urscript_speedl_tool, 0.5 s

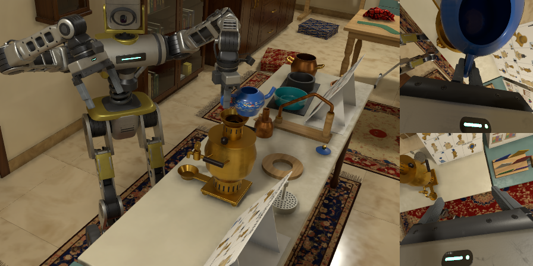R -239 579 1117, 42 87 -25, -52 0 -86, 110. L 117 655 1256, 3 100 1, 29 0 -96, 12. Base. Camera 1056, 3 52 85, 100 -5 0

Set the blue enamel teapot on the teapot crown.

speedl(in_tool([0.000, 0.000, 0.000, 0.00, 0.00, 0.00]), a=5) # right
rq_move(0) # right
speedl(in_tool([-0.008, 0.030, 0.012, 0.03, -0.04, -1.11]), a=5) # left
rq_move(255) # left
set_base([0.000, 0.000, 0.000])
